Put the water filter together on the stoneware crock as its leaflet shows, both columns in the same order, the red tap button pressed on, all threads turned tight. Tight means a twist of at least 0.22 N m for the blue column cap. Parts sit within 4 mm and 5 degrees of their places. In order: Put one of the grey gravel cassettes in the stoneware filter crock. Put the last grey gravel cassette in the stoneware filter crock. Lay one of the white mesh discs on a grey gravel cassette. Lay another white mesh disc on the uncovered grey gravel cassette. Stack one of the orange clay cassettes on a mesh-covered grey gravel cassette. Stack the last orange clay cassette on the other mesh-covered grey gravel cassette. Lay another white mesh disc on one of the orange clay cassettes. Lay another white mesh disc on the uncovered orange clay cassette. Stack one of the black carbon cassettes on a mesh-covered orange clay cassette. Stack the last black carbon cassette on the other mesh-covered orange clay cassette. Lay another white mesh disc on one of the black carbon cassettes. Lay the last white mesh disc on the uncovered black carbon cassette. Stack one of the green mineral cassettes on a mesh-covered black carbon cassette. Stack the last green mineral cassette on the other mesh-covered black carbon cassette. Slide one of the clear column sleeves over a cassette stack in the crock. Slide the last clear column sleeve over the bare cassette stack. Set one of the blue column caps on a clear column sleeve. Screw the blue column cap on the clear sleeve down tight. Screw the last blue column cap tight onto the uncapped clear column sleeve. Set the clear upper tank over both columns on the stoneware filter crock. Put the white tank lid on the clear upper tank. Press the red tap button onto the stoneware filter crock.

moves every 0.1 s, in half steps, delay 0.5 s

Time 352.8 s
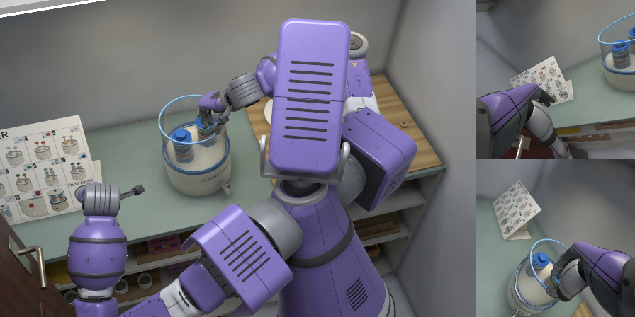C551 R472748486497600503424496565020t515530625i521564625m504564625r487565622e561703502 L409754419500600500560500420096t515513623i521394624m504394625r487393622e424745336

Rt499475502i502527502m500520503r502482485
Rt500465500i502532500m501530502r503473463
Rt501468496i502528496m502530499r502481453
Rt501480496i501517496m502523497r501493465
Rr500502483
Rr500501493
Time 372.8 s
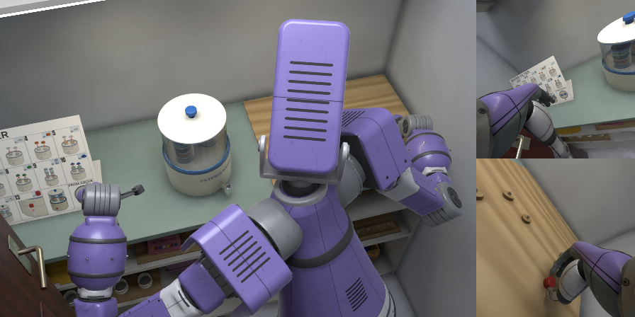C551 R619816525524597510462500593028t515526624i523568625m507568625r490540566e615761426 L409754419500600500560500420096t515513623i521394624m504394625r487393622e423745336

Rt500498500i500496500m500501500
R500498500t500504499i500499499m500498499
R500484500t501515496i499495498m499494498r500500497
R496470499500498500500t503525491i499491496m499489495
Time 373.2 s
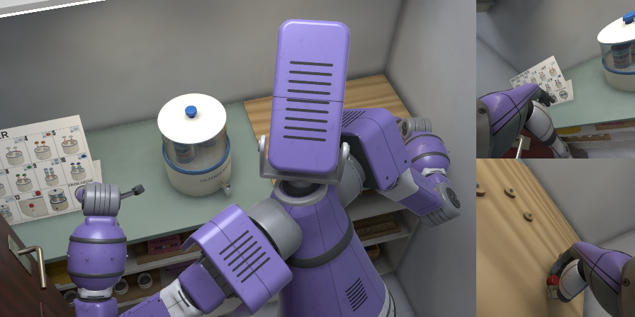C551 R619817525524596510462500593019t515530624i523563625m507564625r490540566e615762426 L409754419500600500560500420096t515513623i521394624m504394625r487393622e423745336

R472458490500484500500t502519493i499491497m499491496r500500497
R445456482500468500500t502518494i499490497m500490496r500500497
R413466472500452500500t501518494i498490497m500489496r500500497e516480486
R390480465498440500500t501521492i498489496m500487495r500500497e515482490
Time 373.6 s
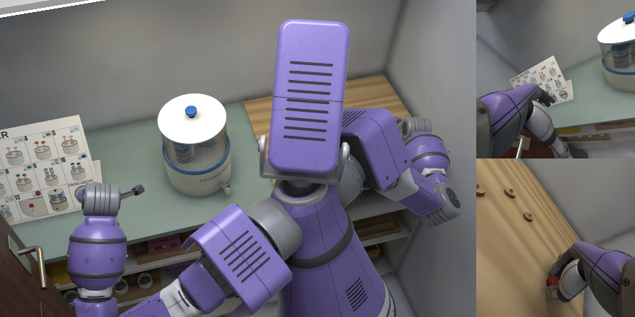C551 R619817525524597510462500593017t515529624i523561625m507563625r490540566e615761426 L409754419500600500560500420096t515513623i521394624m504394625r487393622e423745336

R380486463498434502500t501524491i497488496m499486494r500500497e516480500
R379488461498432502500e516480512
R379486461500430502500r500501497e514482524
R380488463500432500500t501524490e511486537
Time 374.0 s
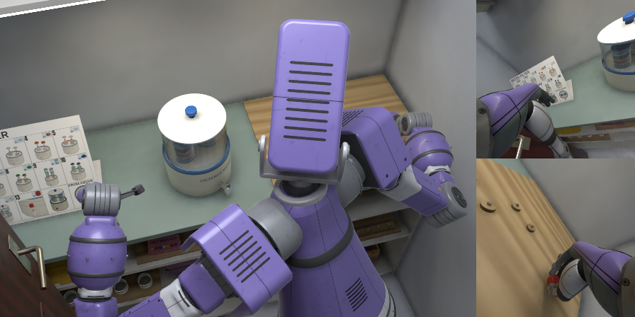C551 R613809523523596513452500588013t516533623i524561625m506562625r490540563e618758424 L409754419500600500560500420096t515513623i521394624m504394625r487393622e423745336

R382488462498434500500e505488552
R380486463498432502500i498488495r500501499
R380484465498432502500
R380486465498432502500
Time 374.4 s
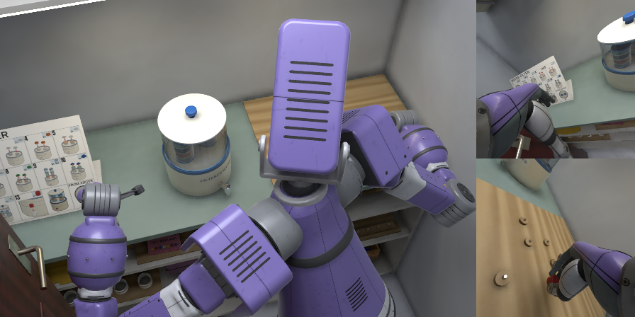C551 R585805515514596523414500551013t516533624i523560625m505562625r490540559e622753425 L409754419500600500560500420096t515513623i521394624m504394625r487393622e424745336

R380486465500432502500
R378486465500432500500t500523491r500501499
R382488464498436500500e444500605
R386488466498440502500e426514593
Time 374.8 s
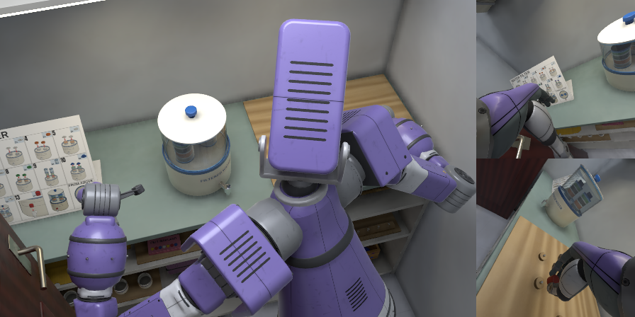C551 R558802507501597526400500504012t516533623i523560625m505562625r490542557e622751438 L409754419500600500560500420096t515513623i521394624m504394625r487393622e424745336

R396490466498450502500e421528570
R406492467498462502500
R419494471499474504500
R432496475499482504500t499523491
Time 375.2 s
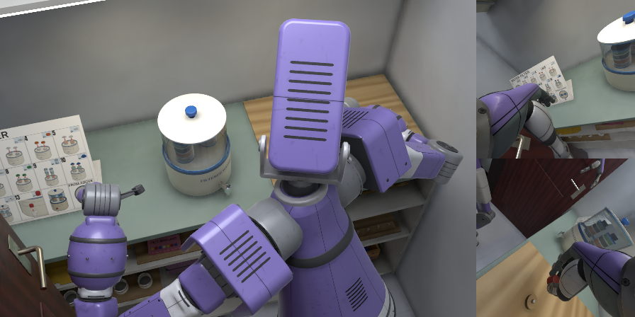C551 R535799500490597524408500461012t516533623i523560625m505562625r490542556e617749454 L409754419500600500560500420096t515513623i521394624m504394625r487393622e424745336

R438498474498486502500
R442500474498490502500
R442500474498494502500
R441500472499496504500
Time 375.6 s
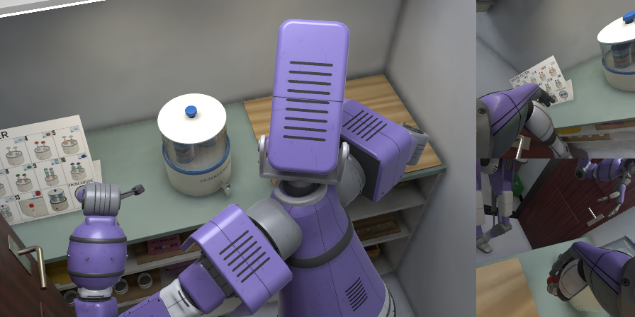C551 R510797491481597517431499428013t516533624i523560625m505562625r490543555e597756472 L409754419500600500560500420096t515513623i521394624m504394625r487393622e423745336

R441502472499498504500
R444502474
R454502478498500502500
R465500483
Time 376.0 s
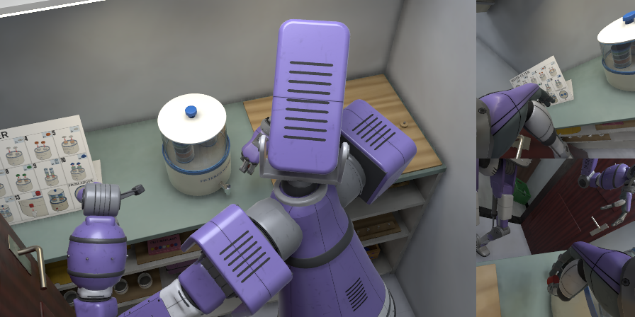C551 R496797485478597514438497422013t515533624i523560625m505562625r490543555e585761474 L409754419500600500560500420096t515513623i521394624m504394625r487393622e423745336

R482500488
R495500497
hold
hold
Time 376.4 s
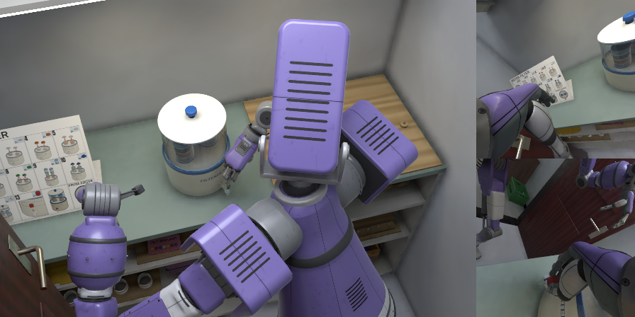C551 R484797480476596513439495421013t515533624i523560625m505562625r490543555e575765474 L409754419500600500560500420096t515513623i521394624m504394625r487393622e423745336

Rt499524491m500486493
hold
hold
Rt501524490i499490497
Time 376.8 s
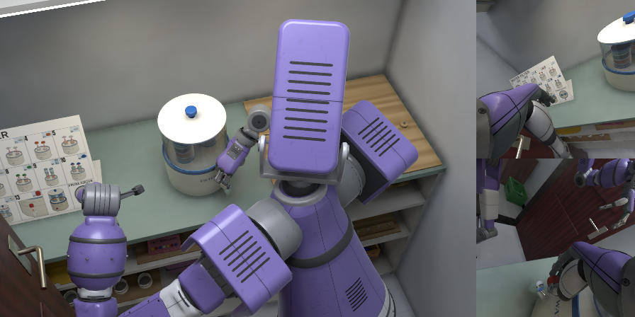C551 R480798478476596512439495421013t515533624i523560624m505562625r490543555e573766473 L409754419500600500560500420096t515513623i521394624m504394625r487393622e423745336

hold
hold
R502508500498500500500
R502516500
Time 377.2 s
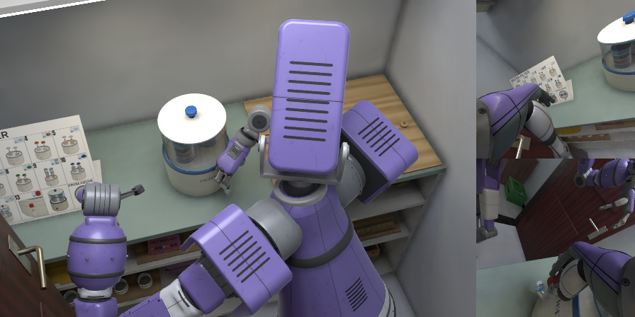C551 R480798478475596512439494421013t513533624i523559624m505562625r490543555e573766473 L409754419500600500560500420096t515513623i521394624m504394625r487393622e423745336

R500520498
R500522498
R502520498
R500514500
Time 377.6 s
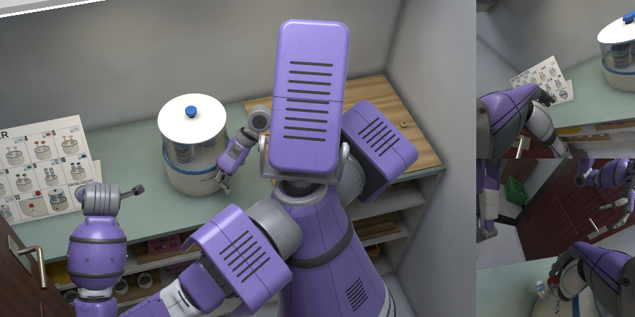C551 R480798478475596512439494421012t513533623i524559625m505562625r490543555e573766473 L409754419500600500560500420096t515513623i521394624m504394625r487393622e423745336

R500510500
R500510500t503523491i497490496m500484492
hold
R500508502500500498500
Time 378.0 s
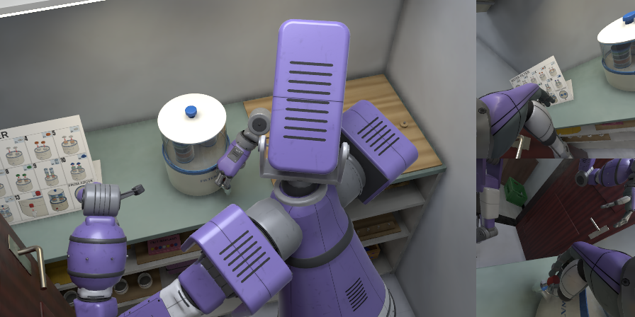C551 R481802477475596511439494421012t513533623i524559625m505562625r490543555e574767472 L409754419500600500560500420096t515513623i521394624m504394625r487393622e423745336

R500508502
Rt505523491
R500506502
R500496502
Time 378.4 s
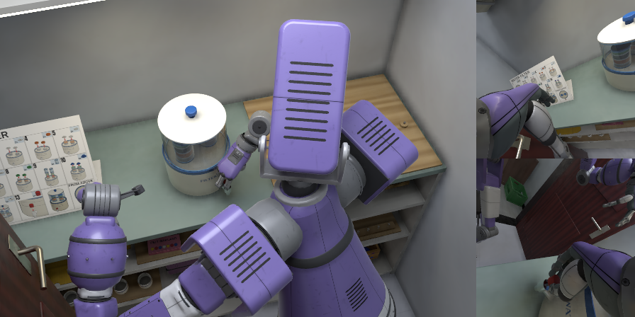C551 R481803477475596511439493421012t512534623i523559625m506563625r490543555e574767472 L409754419500600500560500420096t515513623i521394624m504394625r487393622e423745336

R500482502
R500472500
R500470500
R500482500
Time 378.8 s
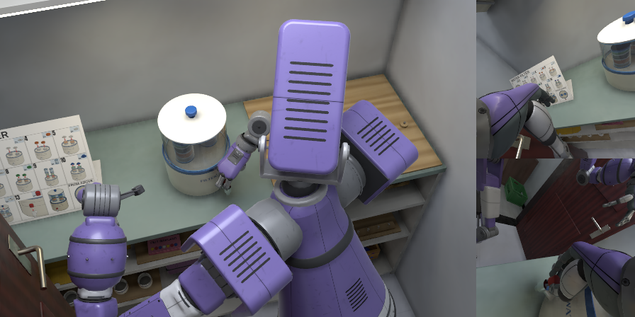C551 R481803477475596511439494421012t512533623i523559624m506562625r490543555e573767472 L409754419500600500560500420096t515513623i521394624m504394625r487393622e423745336

hold
R500498500
hold
R500502500
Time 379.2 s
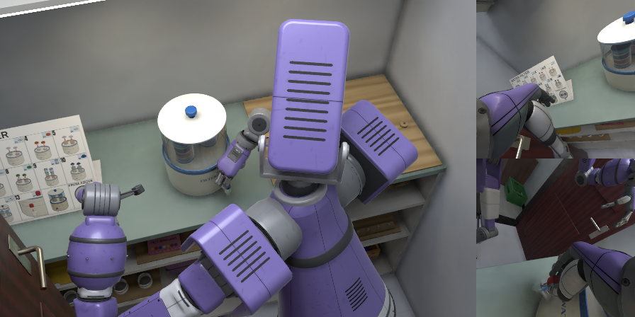C551 R481799477476596511439494421013t515533623i523559625m506562624r490543555e573766473 L409754419500600500560500420096t515513623i521394624m504394625r487393622e423745336

R500508500500500498500
R500516500497500496500
R498520502495500497500
R498520502495500497500
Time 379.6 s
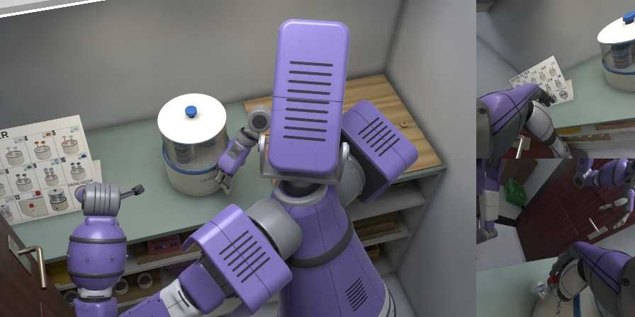C551 R481798477476596511439494421013t515533623i523559625m506562624r490543555e573766474 L409754419500600500560500420096t515513623i521394624m504394625r487393622e423745336

R498516500
R500512500
R500510500
R500508500
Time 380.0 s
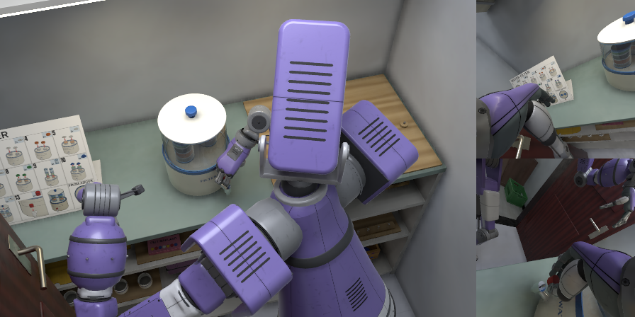C551 R481800477477597510439494421013t515533623i523559625m506562624r490543555e572766473 L409754419500600500560500420096t515513623i521394624m504394625r487393622e423745336

R500506500
hold
hold
R500504500
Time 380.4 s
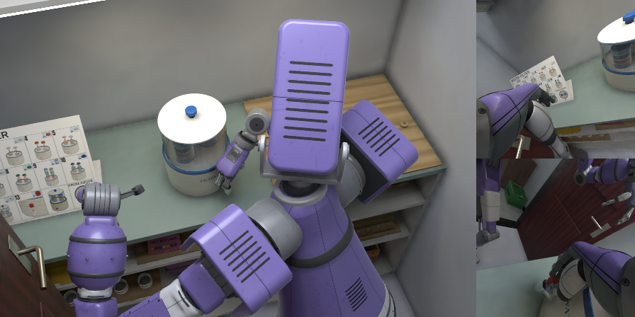C551 R481803478479597508439493421013t515533623i523559625m506562624r490543555e572767473 L409754419500600500560500420096t515513623i521394624m504394625r487393622e423745336

R500508500
R500510500
R500512500
R500512500
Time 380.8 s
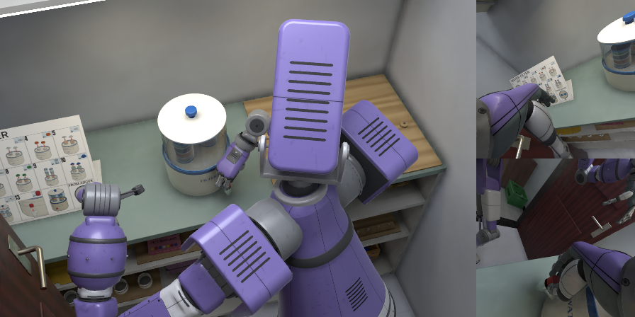C551 R481804478478597509439493421013t515533623i523559625m506561624r490543555e572767473 L409754419500600500560500420096t515513623i521394624m504394625r487393622e423745336

R500512500
hold
hold
R500506500
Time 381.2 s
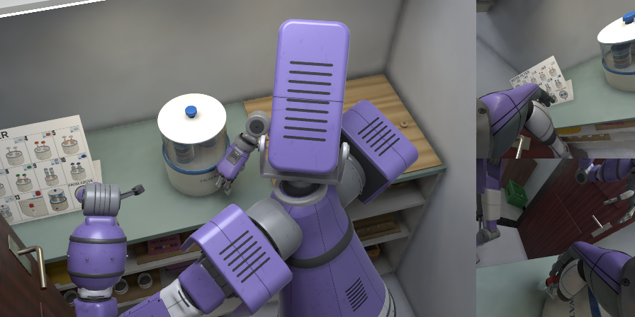C551 R481806478478597509439493421013t515533623i523559625m506561624r490543555e572767472 L409754419500600500560500420096t515513623i521394624m504394625r487393622e423745336

R500502500
R500498500
R500496500
R500496500
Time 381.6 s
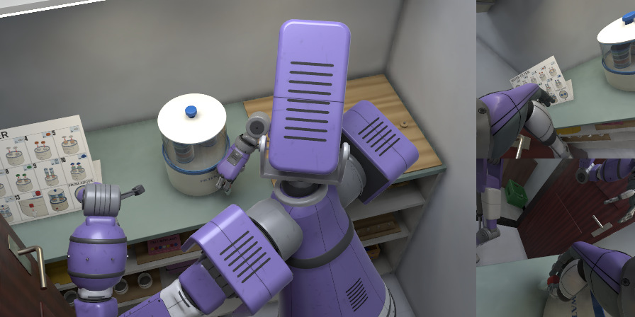C551 R481806478478597509439493421012t515533623i523559624m506561624r490543555e572767472 L409754419500600500560500420096t515513623i521394624m504394625r487393622e423745336

hold
hold
hold
R500500498t500518494i499492497m500489495
Rt500506498i500497499m500496498
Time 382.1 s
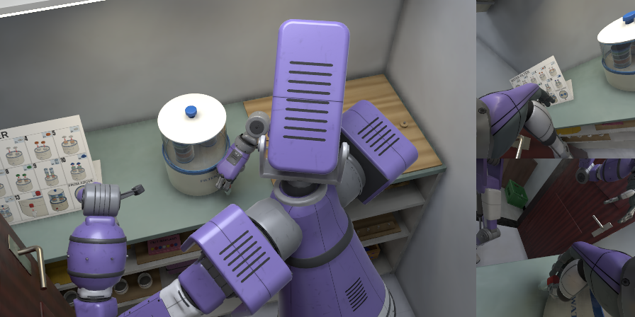C551 R481806478479597509439494421013t515533624i523559625m506561624r490543555e572767472 L409754419500600500560500420096t515513623i521394624m504394625r487393622e423746336

Rt500499500i500501500m500501500
R500500500t500499500i500502500m500501500
Rt500499500i499502500m500502500
Rt500499500i500503500m500502500
Rt500496500i500505500m500505500r500499502
Rt500495500i500506500r500499505
Rt500496500r500498507
Rr500498507
R500498500m500500501r500499505
R500484500i501500501r500499503e496500499
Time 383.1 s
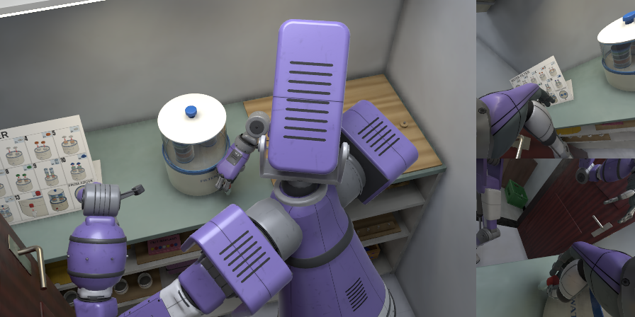C551 R481806478478597509439493421019t515529624i523563625m506564625r490543555e572767472 L409754419500600500560500420096t515513623i521394624m504394625r487393622e423745336

R500464500r500500502
R503434495
R509408491
R516396484
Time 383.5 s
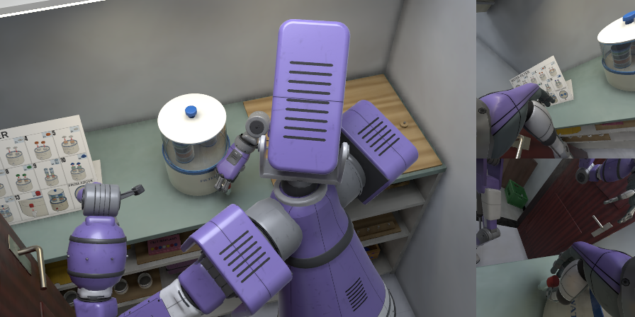C551 R481806478478597509439493421028t515525624i523568625m506568625r490540563e572767472 L409754419500600500560500420096t515513623i521394624m504394625r487393622e423745336

R521396479
R523396475
R523396475
R523398477
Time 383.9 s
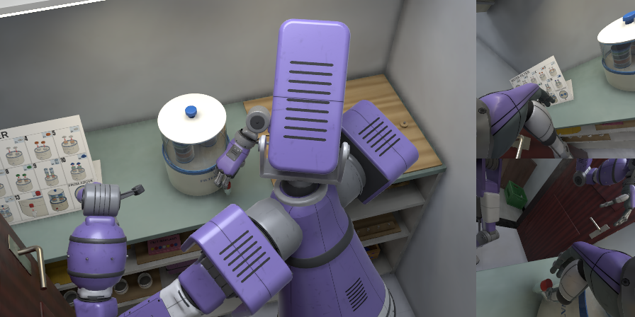C551 R481795477478597509439494421028t515525624i524568626m506568626r490540566e572765475 L409754419500600500560500420096t515513623i521394624m504394625r487393622e424745336

R523398477e478468531
R523396477e470466533
R521406477
R514428484
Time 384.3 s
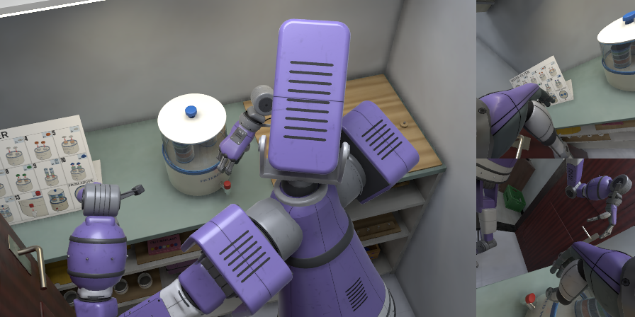C551 R486772472478597509439494421028t515525624i524568626m506568626r490540566e572758481 L409754419500600500560500420096t515513623i521394624m504394625r487393622e424745336

R509452491
R505476495
hold
hold
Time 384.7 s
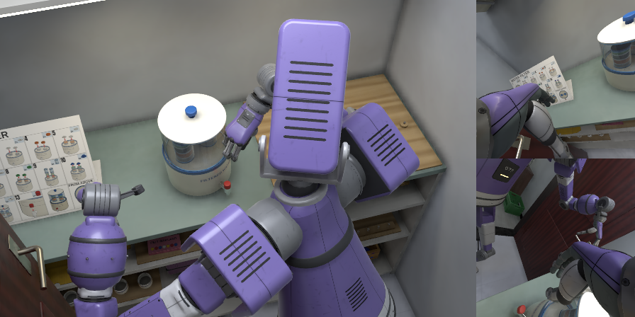C551 R491750467478597509439494421028t515525624i524568626m506568626r490540566e567751488 L409754419500600500560500420096t515513623i521394624m504394625r487393622e423745336

hold
hold
hold
hold
